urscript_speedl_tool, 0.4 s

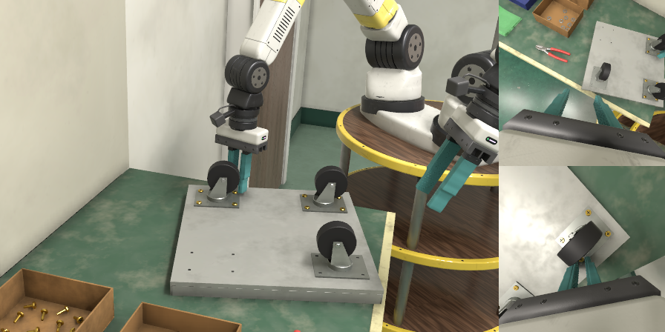R 6 606 1276, -3 100 -5, -86 0 52, 17. L 323 427 905, -41 91 -1, -2 0 100, 56. Camera 655, 2 40 92, 100 -6 0

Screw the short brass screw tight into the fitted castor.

speedl(in_tool([0.000, 0.004, -0.002, 0.03, -0.01, -0.54]), a=5) # right
rq_move(255) # right
speedl(in_tool([0.001, 0.000, 0.000, 0.00, 0.00, 0.00]), a=5) # left
rq_move(124) # left
